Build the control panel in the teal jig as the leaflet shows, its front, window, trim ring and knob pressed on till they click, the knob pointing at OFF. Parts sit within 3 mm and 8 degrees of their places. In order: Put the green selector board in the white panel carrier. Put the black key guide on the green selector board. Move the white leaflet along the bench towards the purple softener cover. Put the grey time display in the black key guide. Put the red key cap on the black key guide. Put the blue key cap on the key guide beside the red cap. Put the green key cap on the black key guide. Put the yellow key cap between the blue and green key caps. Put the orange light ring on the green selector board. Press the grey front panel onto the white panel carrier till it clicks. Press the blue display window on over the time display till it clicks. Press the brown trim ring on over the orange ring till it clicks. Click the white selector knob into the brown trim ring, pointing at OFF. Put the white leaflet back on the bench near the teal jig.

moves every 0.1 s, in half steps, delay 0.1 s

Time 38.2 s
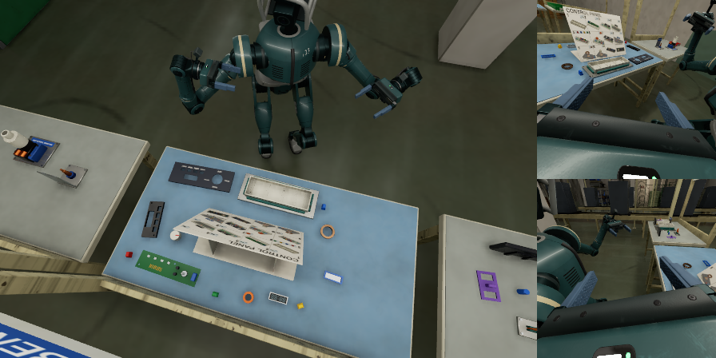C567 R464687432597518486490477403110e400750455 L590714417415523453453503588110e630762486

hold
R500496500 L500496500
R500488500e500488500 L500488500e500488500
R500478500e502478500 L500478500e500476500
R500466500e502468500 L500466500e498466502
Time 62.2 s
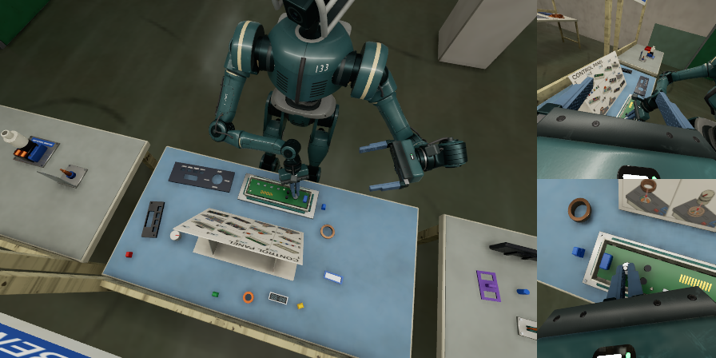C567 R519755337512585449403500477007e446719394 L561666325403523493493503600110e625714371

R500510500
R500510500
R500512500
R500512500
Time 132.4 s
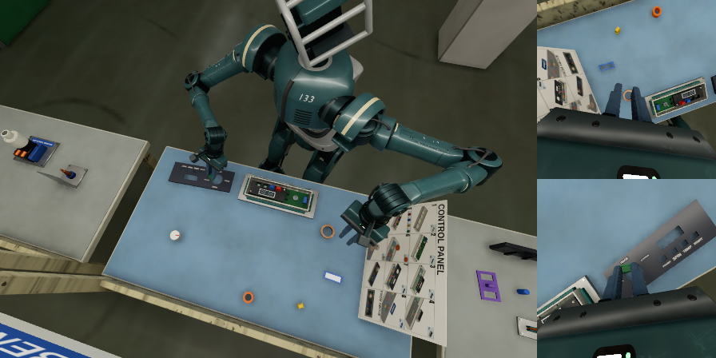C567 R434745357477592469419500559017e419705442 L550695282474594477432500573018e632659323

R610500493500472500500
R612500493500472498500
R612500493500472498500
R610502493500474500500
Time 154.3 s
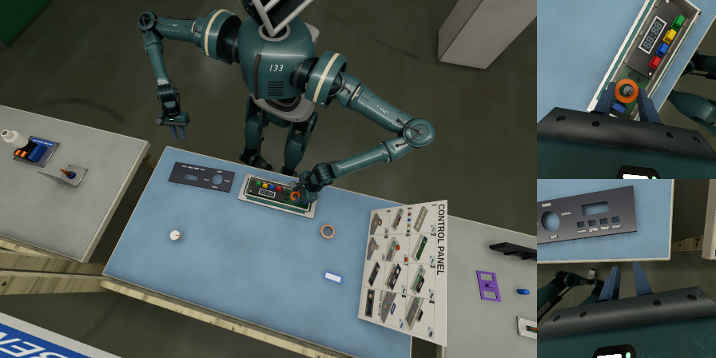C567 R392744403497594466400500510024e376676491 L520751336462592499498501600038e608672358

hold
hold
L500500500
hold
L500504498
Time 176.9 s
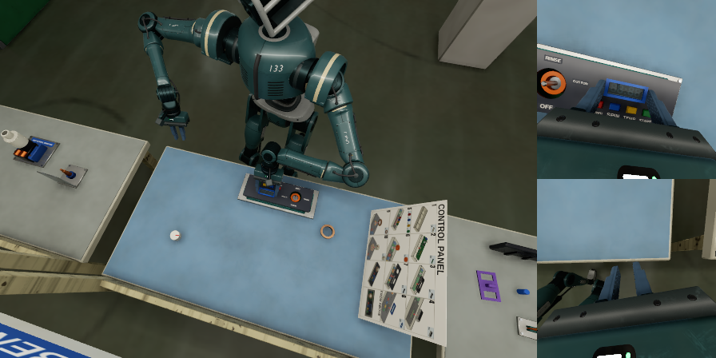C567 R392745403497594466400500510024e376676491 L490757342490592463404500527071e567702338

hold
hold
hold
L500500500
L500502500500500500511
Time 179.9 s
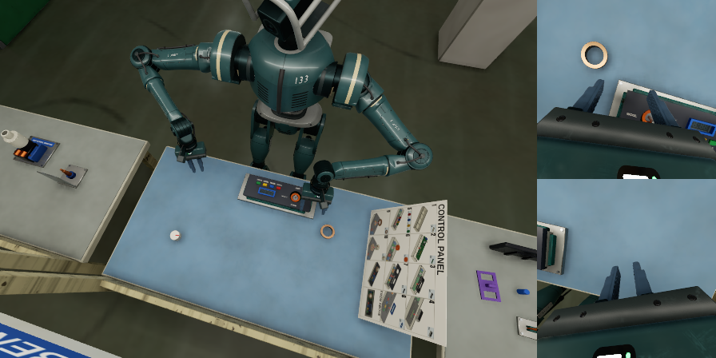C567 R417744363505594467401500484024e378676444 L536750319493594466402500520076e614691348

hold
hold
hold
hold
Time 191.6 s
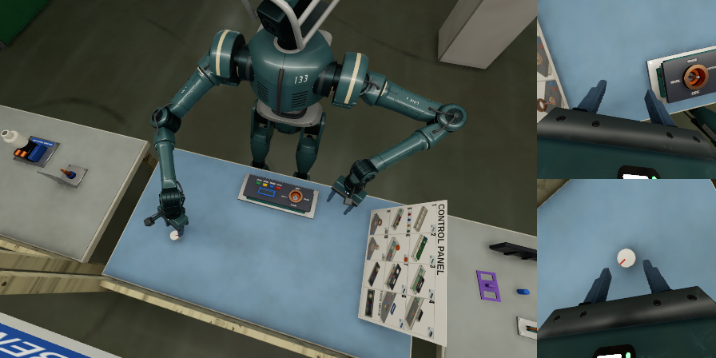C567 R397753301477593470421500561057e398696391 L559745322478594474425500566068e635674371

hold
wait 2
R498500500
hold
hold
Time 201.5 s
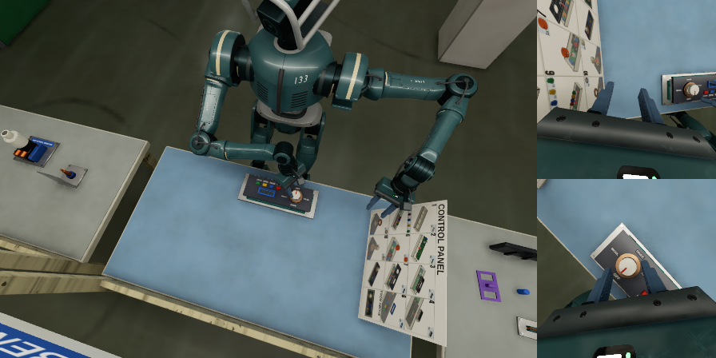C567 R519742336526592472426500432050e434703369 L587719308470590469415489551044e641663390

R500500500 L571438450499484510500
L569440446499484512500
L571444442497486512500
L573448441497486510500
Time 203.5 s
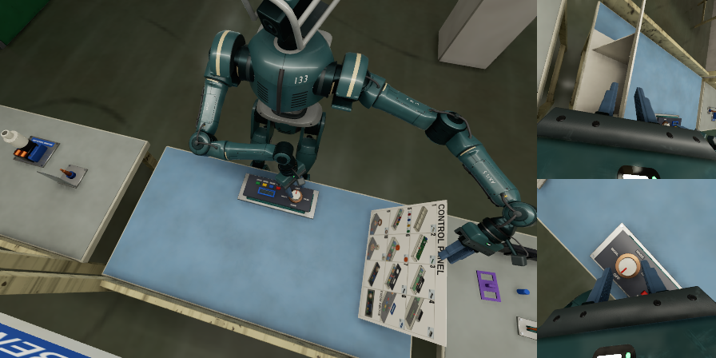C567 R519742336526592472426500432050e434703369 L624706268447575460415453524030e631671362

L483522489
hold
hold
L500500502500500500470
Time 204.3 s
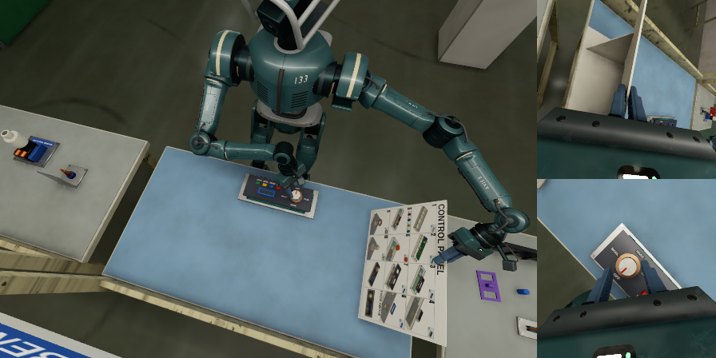C567 R519742336526592472426500432050e434703369 L621710266445573460416450523003e629673360

hold
hold
hold
L500480500
L500456500500502500500
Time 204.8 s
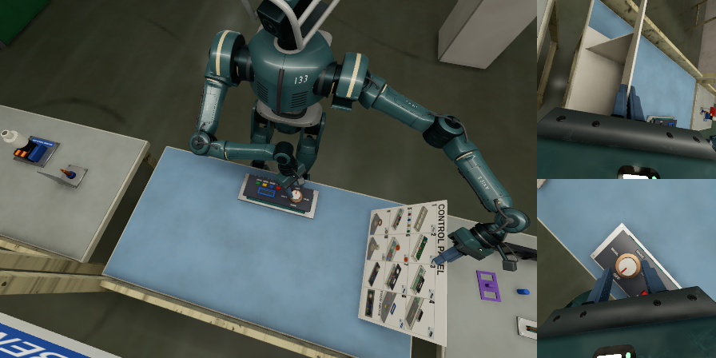C567 R519742336526592472426500432050e434703369 L621710266445573460416450523003e629673360

L496424500500510500500
L490404505498520502500
L465406510498530502500
L437422518498536502500
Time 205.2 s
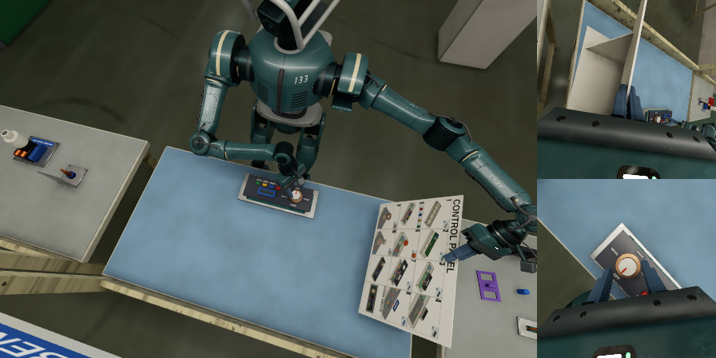C567 R519742336526592472426500432050e434703369 L620694267442575467419451531003e626668355

L411454524498538502500
L400482528498538502500
L396498531500540502500
L394498531500540502500
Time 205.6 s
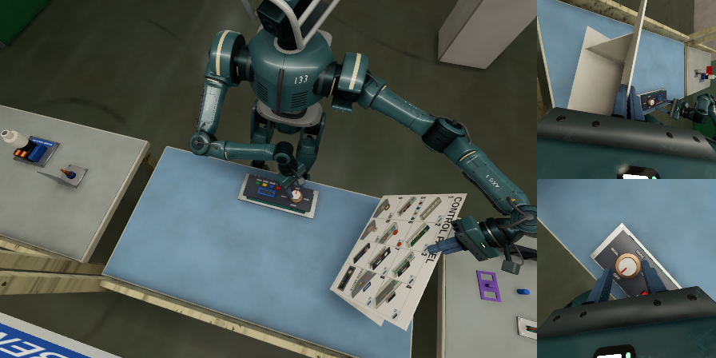C567 R519742336526592472426500432050e434703369 L604686271436574481429451550003e623666352

L390498531500538502500
L394498531500536502500
L413498525500530502500
L435498518500520500500
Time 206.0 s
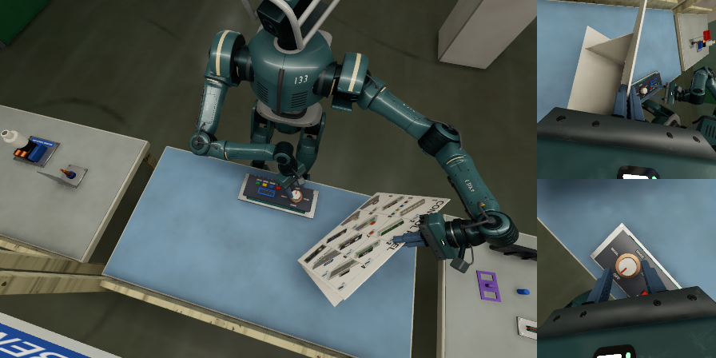C567 R519742336526592472426500432050e434703369 L581686278433574500446451568003e621668349

L465498510500510500500
hold
hold
L502498500502500502500
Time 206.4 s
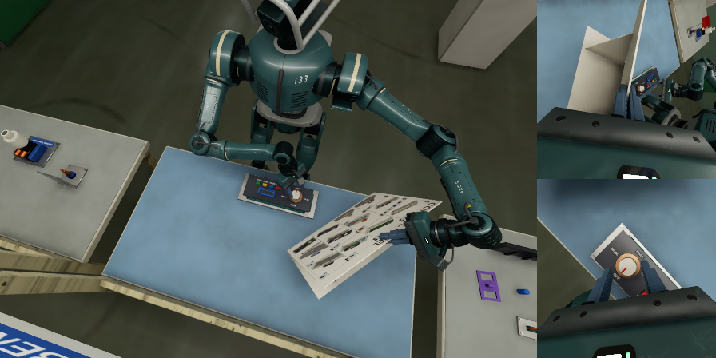C567 R519742336526592472426500432050e434703369 L572686280433574506453451573003e619669348

hold
hold
B500500499
B500500492
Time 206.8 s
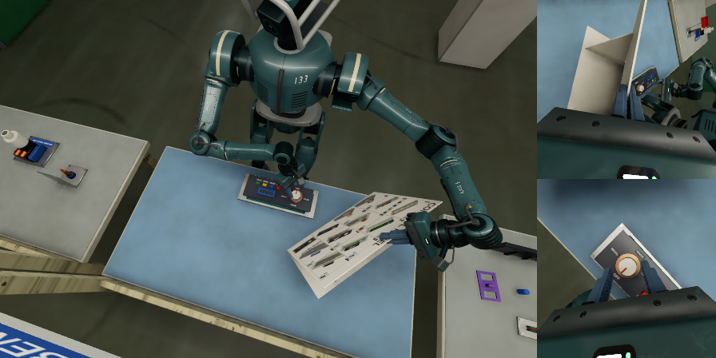C567 R519742336526592472426500432050e434703369 L572686280433574507453450573003e618669347

B500500480
B500500465
B501500451
B501500440
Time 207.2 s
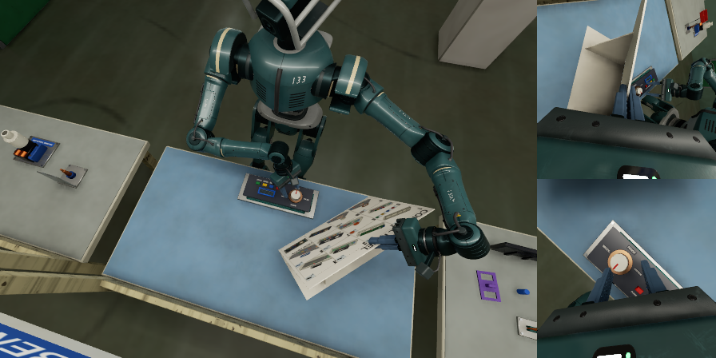C567 R512742336524592470422500438050e431703373 L562686276434574512458450576003e614669342

B501500432
B501500427
B501500425
B500500426
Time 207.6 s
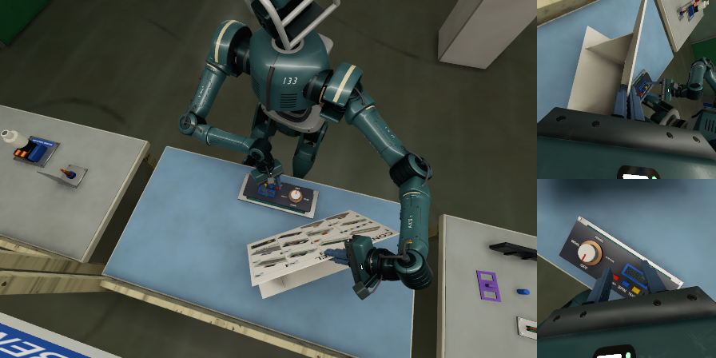C567 R493742338518592466411500455050e421703390 L529686269437574525475450583003e594669324

B500500431
B501500439
B501500450
B501500462
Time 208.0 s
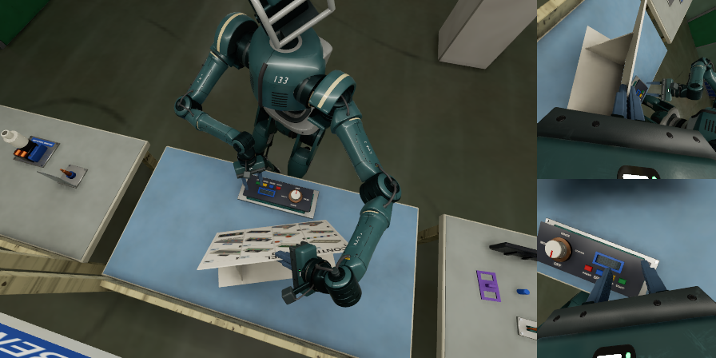C567 R475742343511592463404501473050e414703409 L497686269443574537491450586003e571669309

B500500476
hold
hold
hold
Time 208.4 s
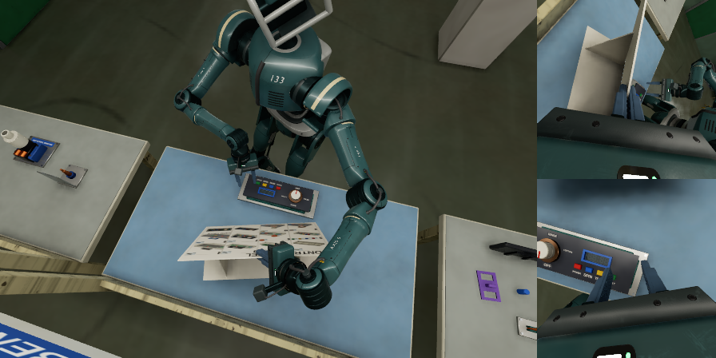C567 R470742346509592463402501479050e413703417 L487686271446574540497450587003e561669305

hold
hold
L481498513500504500500
L459500525502510500500
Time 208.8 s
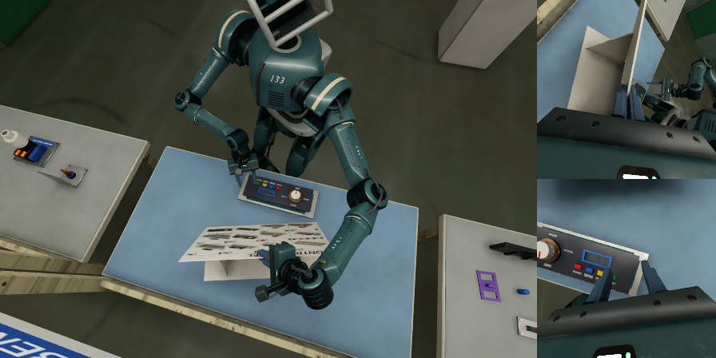C567 R470742346509592463402500479050e413703417 L488686270446574540496450587003e561669305

L436502538502518502500
L427508545502524502500
L434534542500526500500
L452562533500526500500
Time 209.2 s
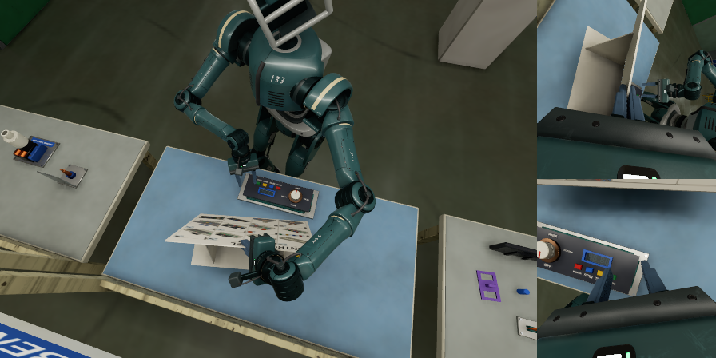C567 R470742346508592463402500479050e413703417 L474687279452573548509450586003e553670303

L477580517502522500500
L494582506502516500500
L502564500502508500500
L502542500
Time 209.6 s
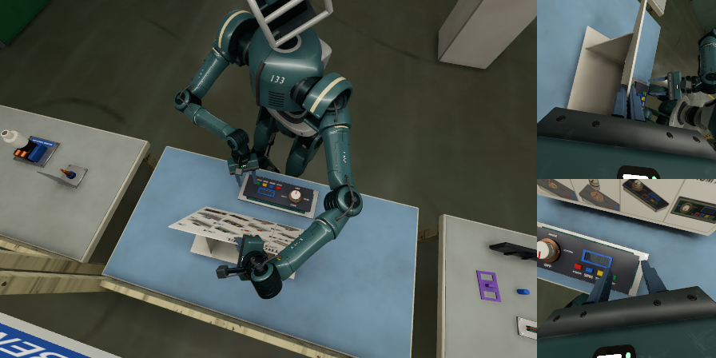C567 R470742346508592463402500479050e413703417 L470704282459573554522450584003e546676303

L500524500
L500518502
L500510500
hold
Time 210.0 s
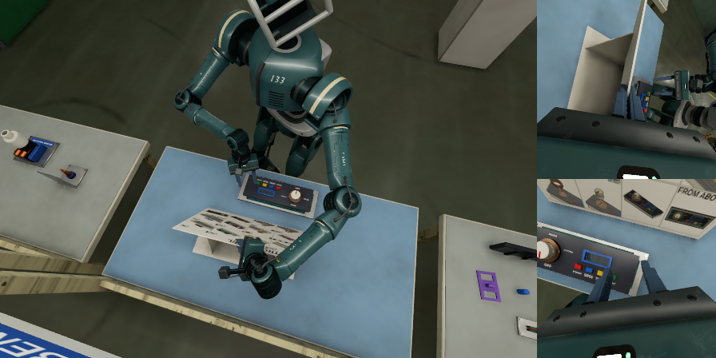C567 R470742346508592463402500479050e413703417 L470710282459573555522450584003e547678304

hold
hold
L500500500498500498531
hold
hold
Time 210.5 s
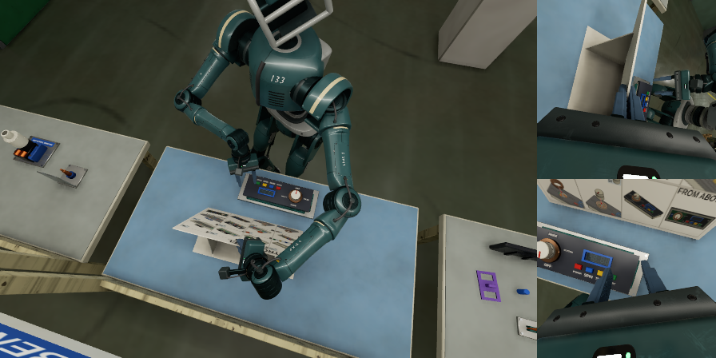C567 R470742346508592463402500479050e413703417 L470710282459573555522450584007e546679304

hold
hold
hold
L506490494500500500510
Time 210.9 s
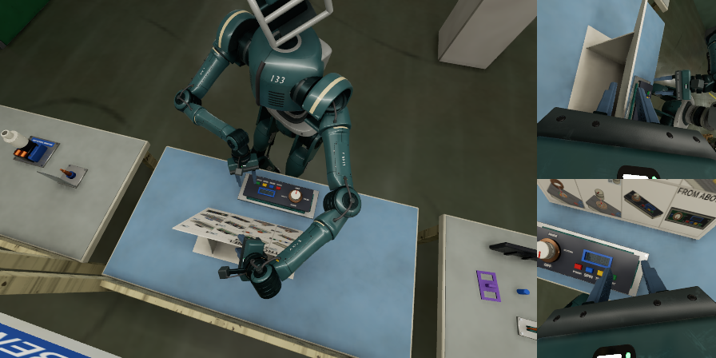C567 R470742346508592463402500479050e413703417 L470710282459574554521450584034e546678304

L515474481498500502500
L524450472494502502500
L532428470488500503500
L540422492484500503500
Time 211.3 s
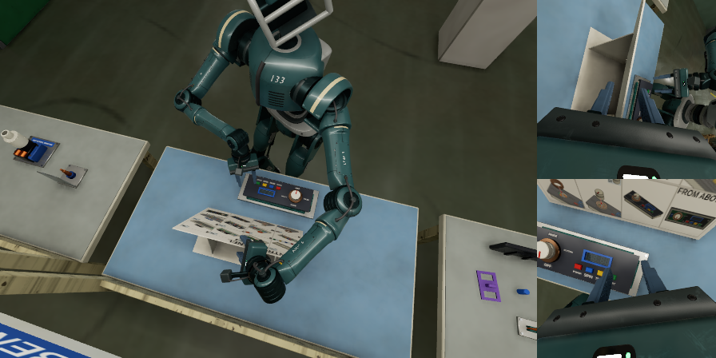C567 R470742346508592463402500479050e413703417 L473704279459574553522452585044e546676303

L550436527482500505500
L554458557480500505500
L557476573482500505500
L548486571486500503500
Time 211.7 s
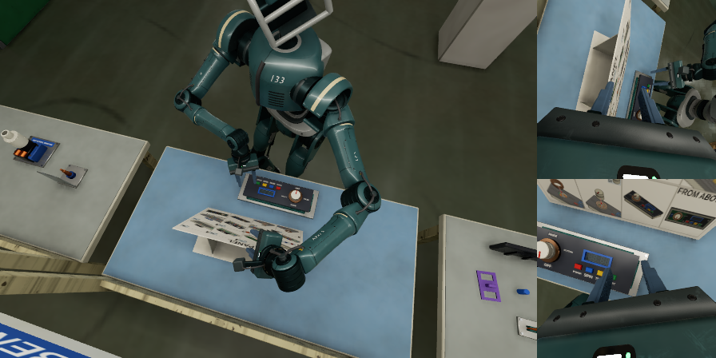C567 R470742346509592463402500479050e413703417 L482691282456579543523464590044e561672305

L538492558490500503500
L524496537
L511498515498502500500
hold
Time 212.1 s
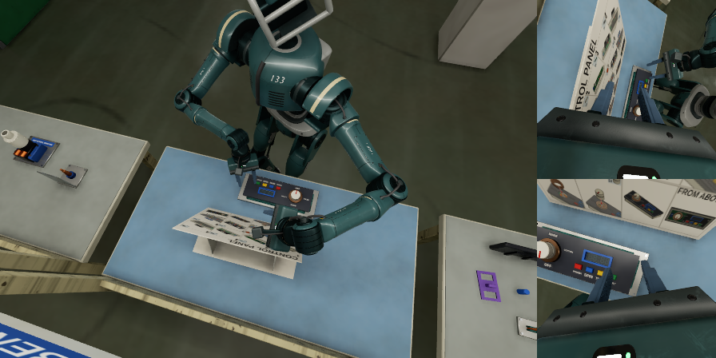C567 R470742346509592463402500479050e413703417 L490689294454581536524472593044e576670310

hold
hold
L500500502
hold
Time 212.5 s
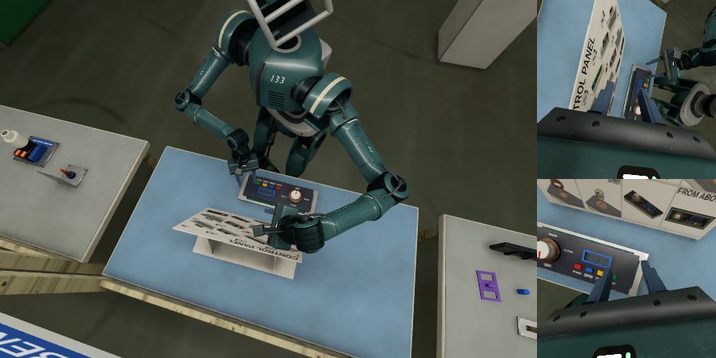C567 R470742346508592463402500479050e413703417 L491688295455582536525473593044e577670310

L500500500
hold
hold
hold
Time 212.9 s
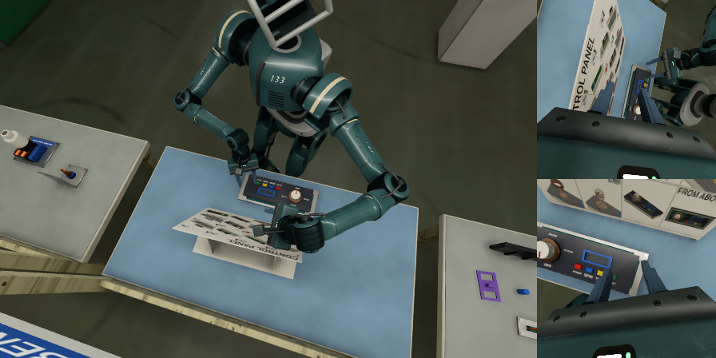C567 R470742346508592463402500479050e413703417 L491688295455582536525473593044e577670310

hold
hold
hold
hold
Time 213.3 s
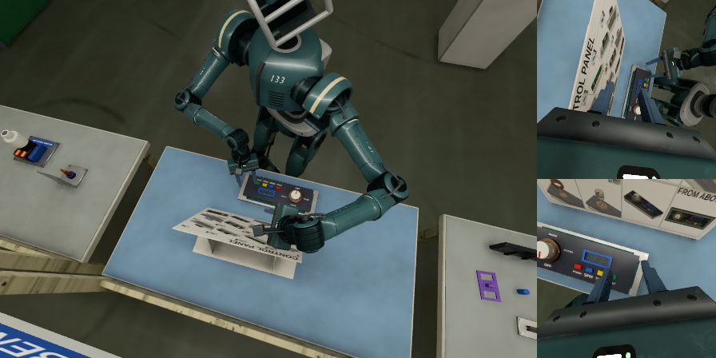C567 R470742346508592463402500479050e413703417 L491688295455582536525473593044e577670310

done
